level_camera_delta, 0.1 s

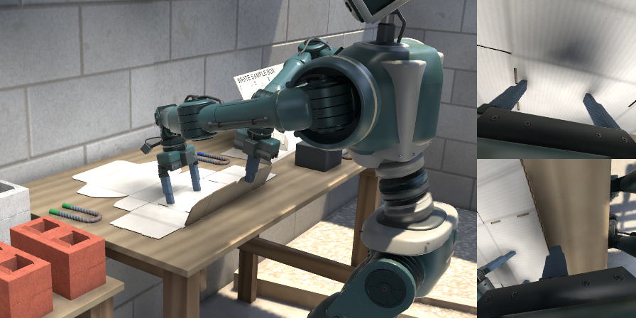R 51 546 1578, -15 99 9, 84 17 -52, 0. L -124 601 1591, 21 97 -13, 52 0 85, 110. Base. Camera 1398, 1 30 95, 100 -4 0

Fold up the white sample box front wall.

R487502509506500509501 L502515498500501499501 B500500500
